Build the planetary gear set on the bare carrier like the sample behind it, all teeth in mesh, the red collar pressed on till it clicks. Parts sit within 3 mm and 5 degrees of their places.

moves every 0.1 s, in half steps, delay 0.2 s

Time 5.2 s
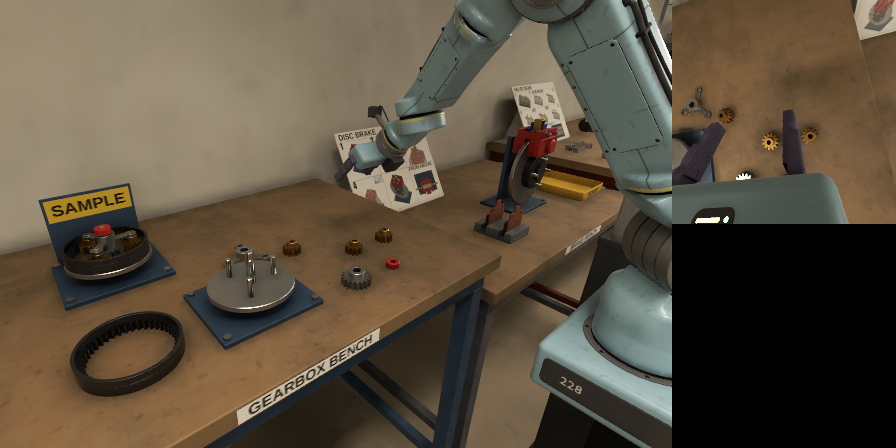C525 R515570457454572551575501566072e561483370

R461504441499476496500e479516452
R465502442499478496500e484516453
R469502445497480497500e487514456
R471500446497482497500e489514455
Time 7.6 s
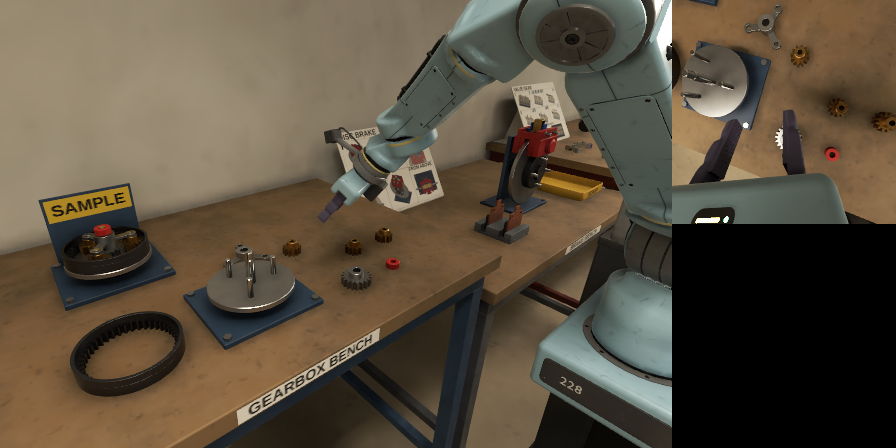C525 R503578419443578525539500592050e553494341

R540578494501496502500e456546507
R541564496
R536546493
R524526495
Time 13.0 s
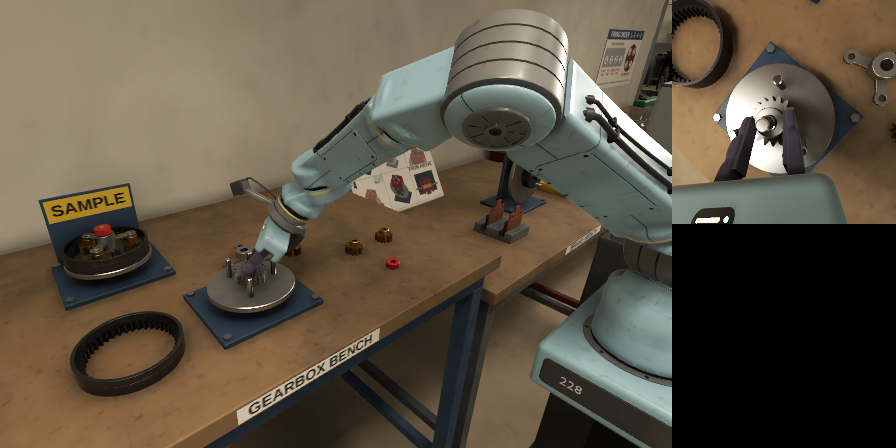C525 R464592397437578500500500600031e538512341

hold
R500502500500500500510
R500502500502500499506
hold
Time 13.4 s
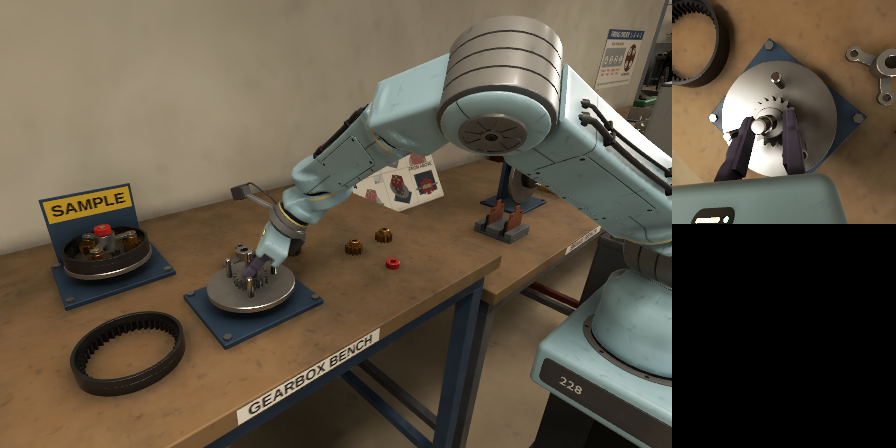C525 R464593397437578500500500600031e538512341

hold
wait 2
R501494502
R501486504
R501464504
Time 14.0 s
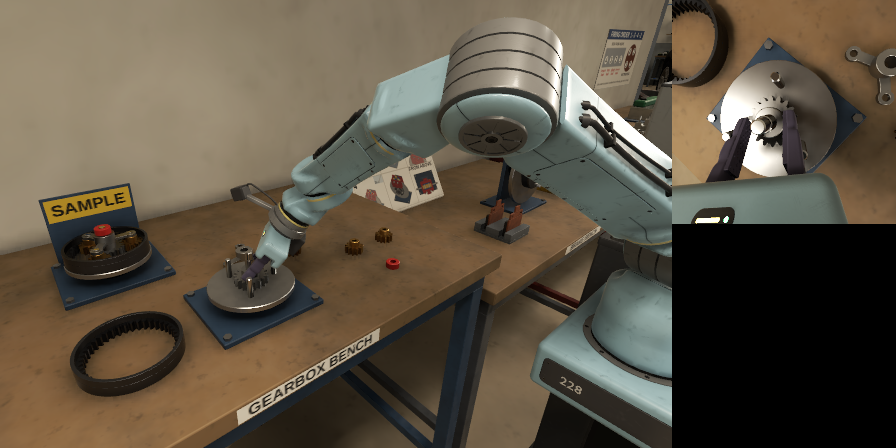C525 R464593397437578501500499600037e538512341

R504442505498502501500
R525436522500506500500
R546444542500512500503e529460506
R564468558500514500500e521470513
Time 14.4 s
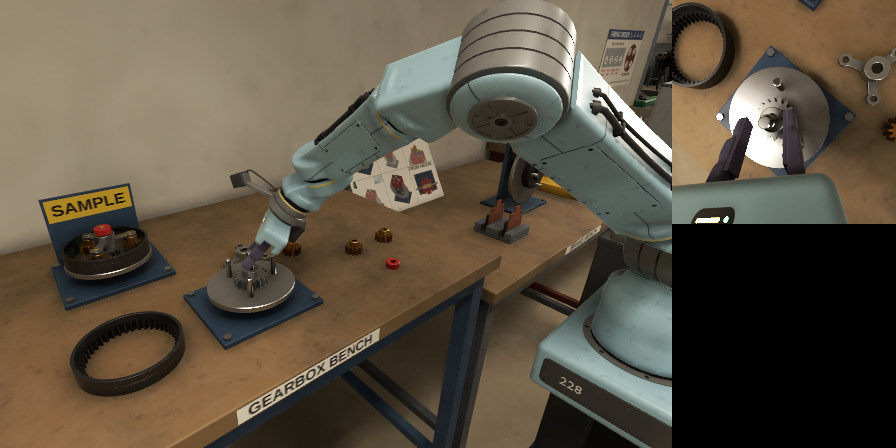C525 R465584399437578501501500600037e543505342

R572494564500516500500
R575512569500518500500
R575518569500518500500
R572524566500518500500
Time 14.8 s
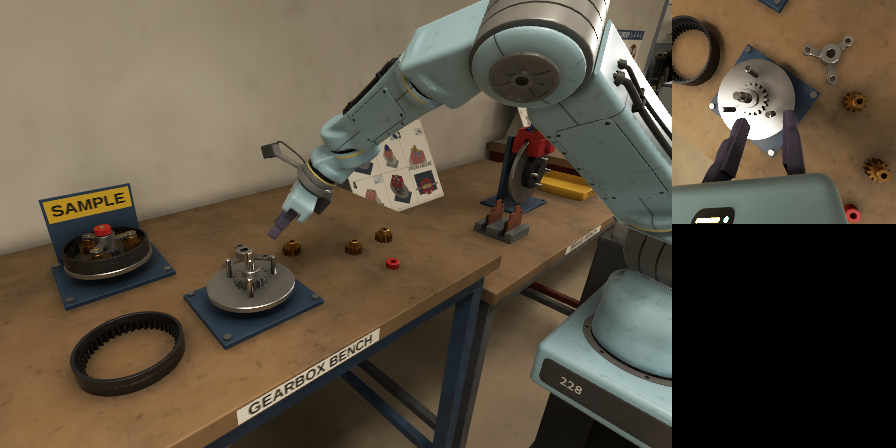C525 R480579412437577508513500599040e546500346

R573528568500520500500e488508531
R575530569500520500500e483512534
R575530567500518500500e483512541
R574530565500518500500
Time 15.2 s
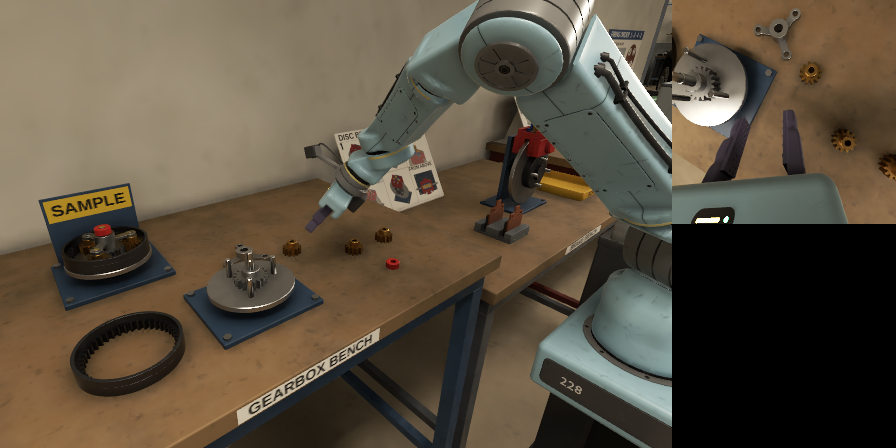C525 R496584427439577517527500596040e544501354

R575532567500520500500
R572530566500518500500
R573530568500518500500
R575528567500516500500
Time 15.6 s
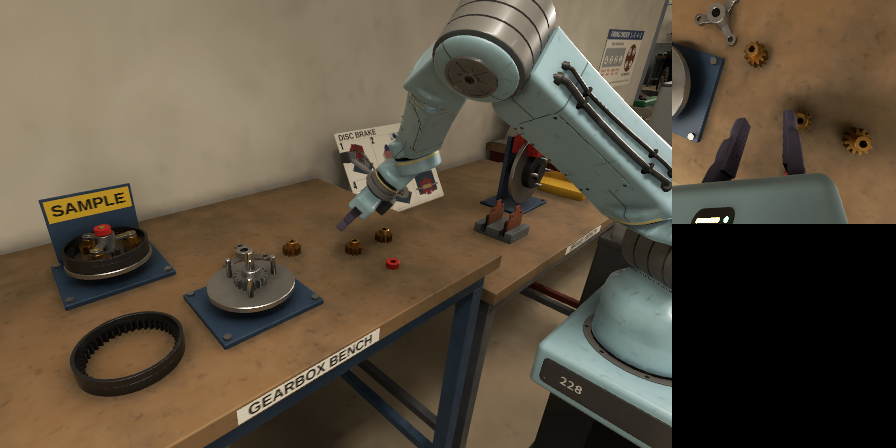C525 R512591442442577525540500592040e541504365

R574524565500516500500e491522566
R566516557500512500500
R551510545502508499500
R529504527
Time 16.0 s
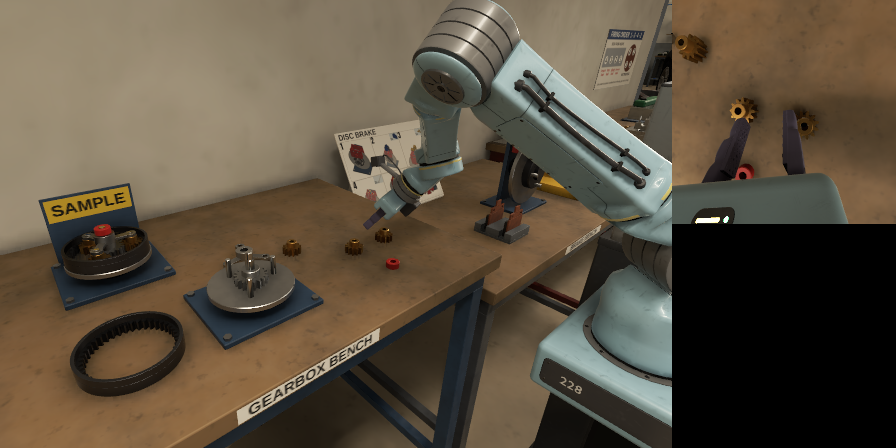C525 R528597457445577532551500586040e539508380

R511502507500502500500
R500500500
hold
hold
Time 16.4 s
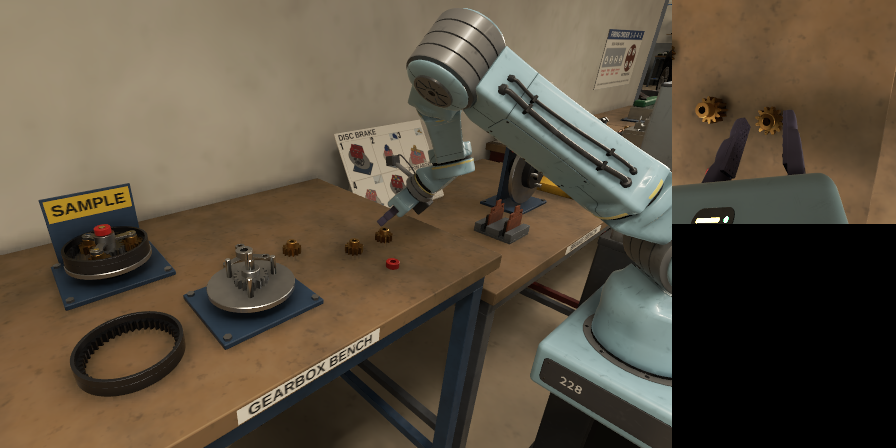C525 R533597461446577534553500585040e540508383

hold
R493512490
R487526483
R488530487
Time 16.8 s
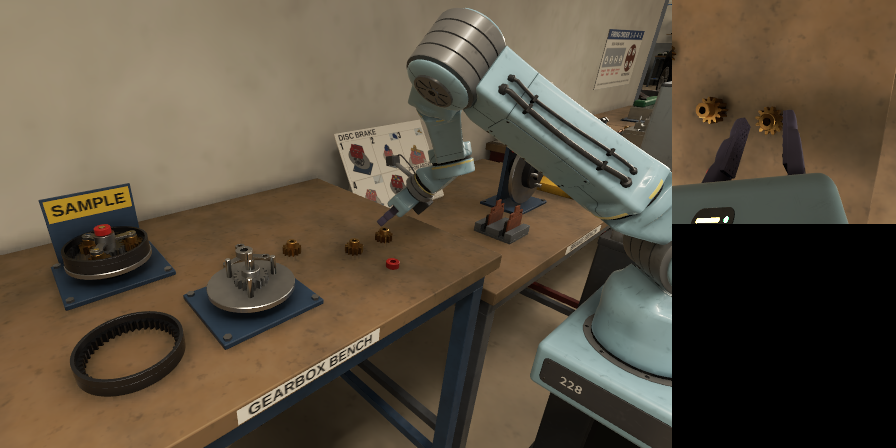C525 R533598461446577534553500585040e539509383

R494526494
R499516498
hold
hold
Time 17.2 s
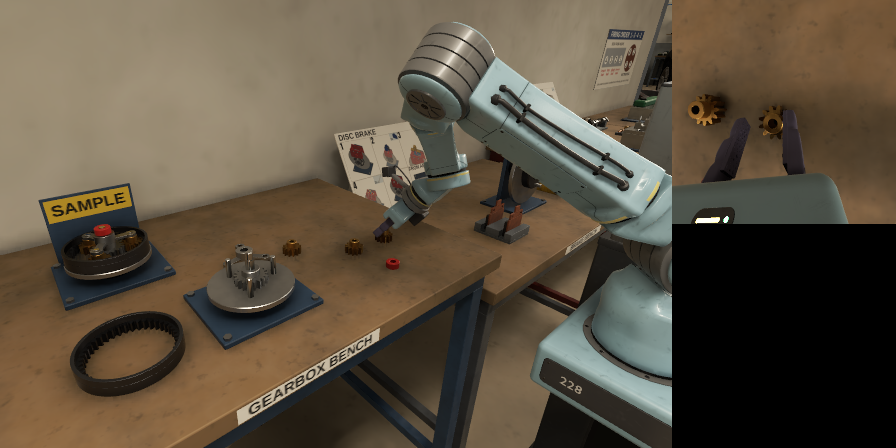C525 R531604459446577534553500585040e537513383

R499498498500500500460
hold
R500500500
hold
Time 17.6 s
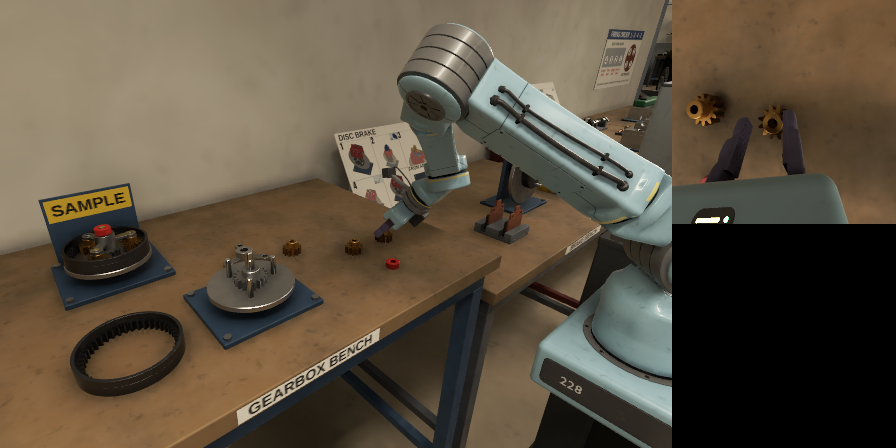C525 R531604459446577534553500585027e537512383

hold
hold
hold
hold
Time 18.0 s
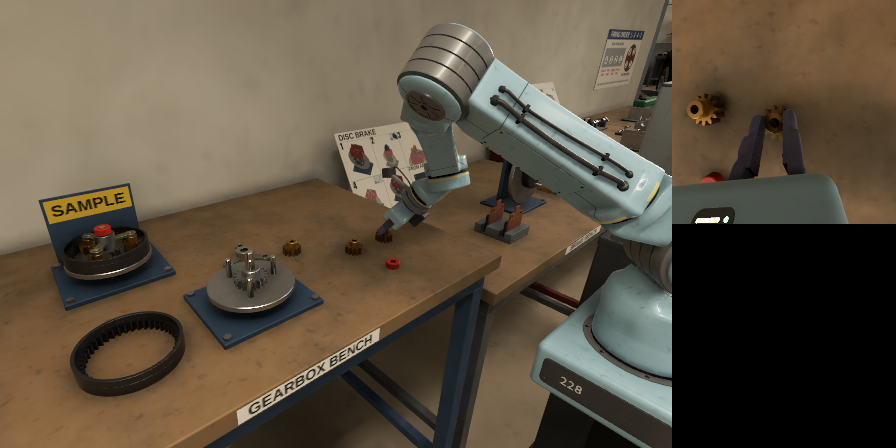C525 R531604459446577534553500585021e537512383

R492476494500498500500
R480452483500496500500
R459446460500490500500
R436454440500484500500e514468429
R425460431500482500500e512476423
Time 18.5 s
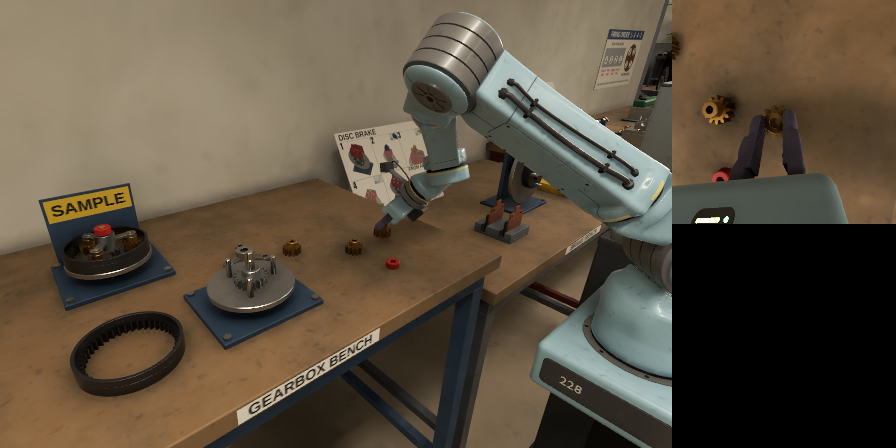C525 R528597456445577533551500586021e540506376

R422466428500480500500
R422470428501480502500
R421474426501478502500
R418476424500476500500
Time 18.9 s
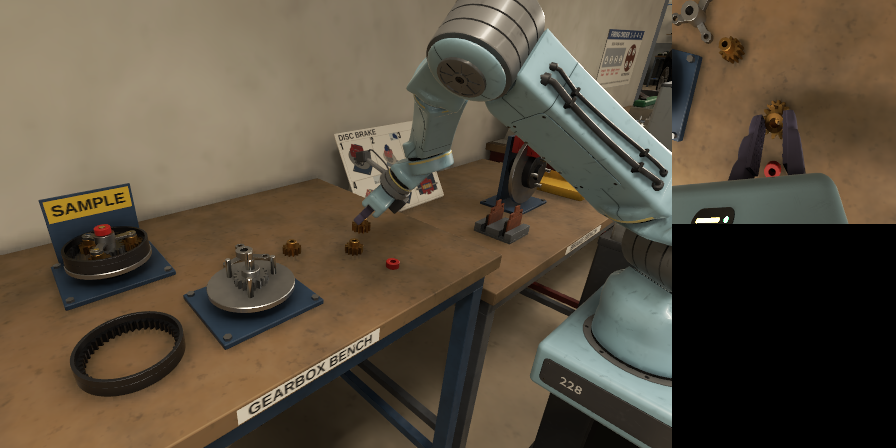C525 R512589440441577525538500592021e543501360

R417478425500478500500e509496453
R418480424500478500500e505502455
R418482423500478500500e505504461
R422486428500480500500e503506468
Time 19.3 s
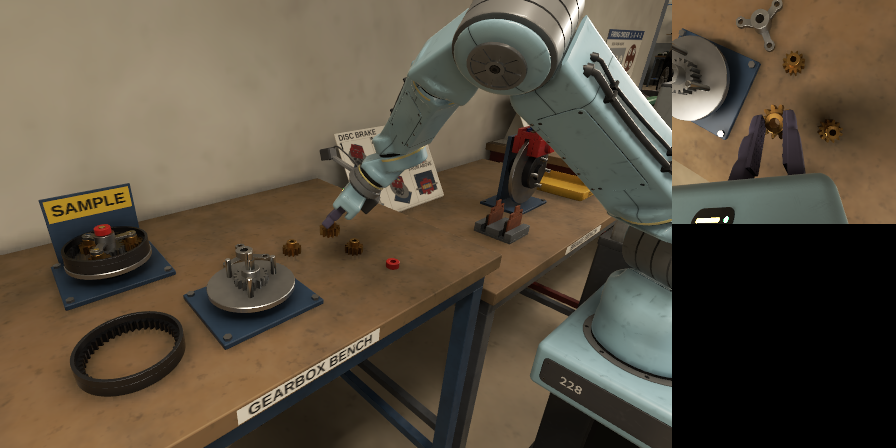C525 R494584424438577514522500597021e545500350

R424490429498482501500e500510471
R438498440498488501500
R456504457501492502500
R477504478
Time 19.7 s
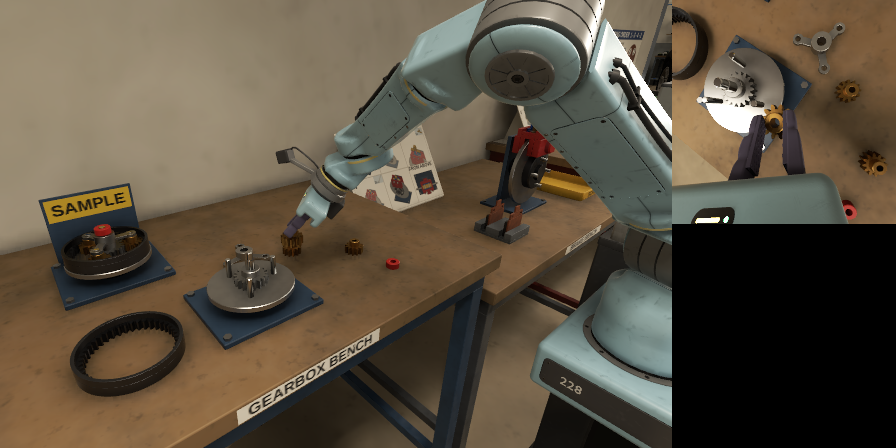C525 R477581407437577505508500600021e545502343

R494502494500498500500
hold
hold
R500504500500498500500
